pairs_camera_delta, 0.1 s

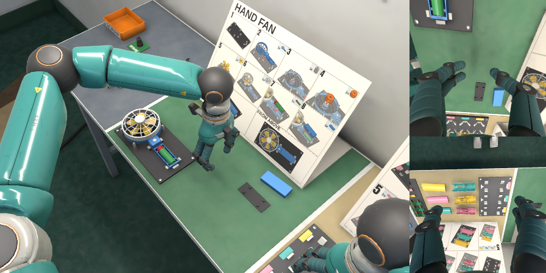R 204 242 561, 5 62 79, -65 -58 49, 126, tips 0 -75 146, 12 74 147, -12 74 147. L 31 46 910, 5 62 78, 75 -54 38, 44, tips 0 31 145, 12 -30 146, -12 -30 147. Base. Camera 814, -5 -62 -79

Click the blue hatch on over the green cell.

R: position x=+0 y=+0 z=+0 rotation rx=+0.1 ry=+0.0 rz=+0.0 | L: position x=+60 y=+11 z=-17 rotation rx=+0.4 ry=-1.2 rz=-1.6 grip=+1 thumb thumb_x=+0 thumb_y=+0 thumb_z=+0 index index_x=+0 index_y=+0 index_z=+0 middle middle_x=+0 middle_y=+0 middle_z=+0 | base forward=+0 left=+0 turn_left=+0.0
